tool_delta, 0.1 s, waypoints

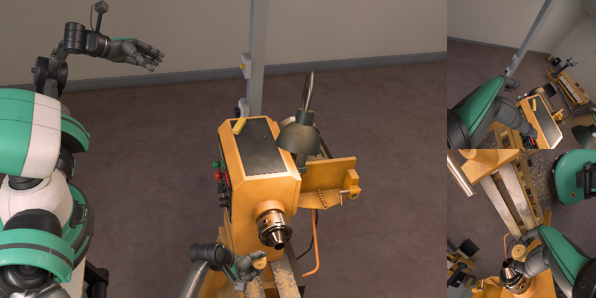R 98 976 707, 77 26 59, -22 97 -14, 31, tips 16 23 124, 23 67 125, 6 69 125, -11 43 56, -22 42 51. L -189 581 1082, 86 48 -17, -8 -20 -98, 96, tips 15 12 123, 21 -106 124, 4 -106 125, -13 -107 122, -28 -104 102. Camera 2108, 0 64 77, 100 0 0

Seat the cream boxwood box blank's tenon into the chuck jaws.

R511500532500500500486t503530490i498485495m500484494r500500500l500500500 L500500501
